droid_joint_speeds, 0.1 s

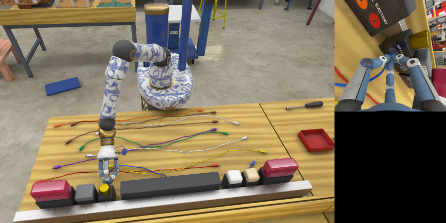R joints 38 52 1 101 -54 -38 84, 645 -287 59, 85 -2 -53, 26 -86 43, 2, tips 0 -8 146, 6 4 144, -10 5 147. Torso joints 526. Base. Camera 1131 -116 962, -69 10 -72, 13 99 2

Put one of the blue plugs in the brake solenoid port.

[-0.03, 0.02, 0.02, -0.08, -0.01, 0.06, 0.04, 0.80, 0.000, 0.000, 0.000, 0.000, 0.000, 0.000, 0.000, 0.000, 0.000, 0.000, 0.000, 0.000, 0.00]
